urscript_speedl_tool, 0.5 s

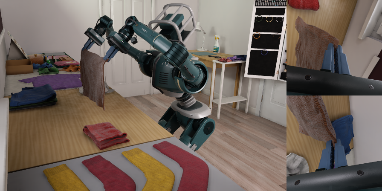R -340 208 1533, -59 74 -31, -65 -67 -35, 5. L -168 207 1221, -57 74 -34, -65 -67 -36, 4. Base. Camera 1337, 0 30 95, 100 -1 0

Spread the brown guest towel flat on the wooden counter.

speedl(in_tool([-0.008, 0.079, 0.072, -0.06, -0.01, -0.01]), a=5) # right
rq_move(240) # right
speedl(in_tool([-0.003, 0.080, 0.073, -0.06, 0.00, 0.01]), a=5) # left
rq_move(255) # left
set_base([0.000, 0.000, 0.000])
